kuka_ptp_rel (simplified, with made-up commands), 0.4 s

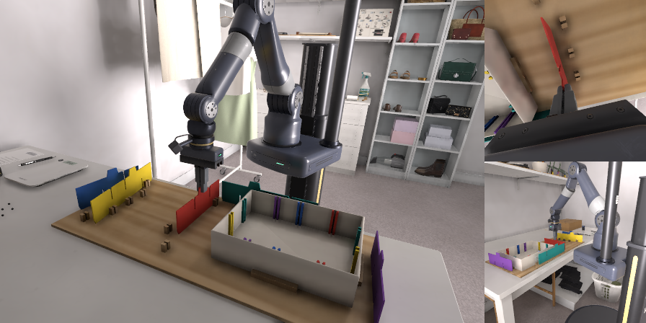R joints -7 45 90 0 45 -12, 509 60 97, 0 0 -100, 33 -94 0, 2. Torso joints 496. Base. Camera 955 624 452, -68 -64 -36, -69 72 4

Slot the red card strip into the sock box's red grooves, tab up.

PTP_REL {A1 -0.20, A2 -7.87, A3 -1.61, A4 -0.03, A5 9.49, A6 0.25}
GRIP(0.0)
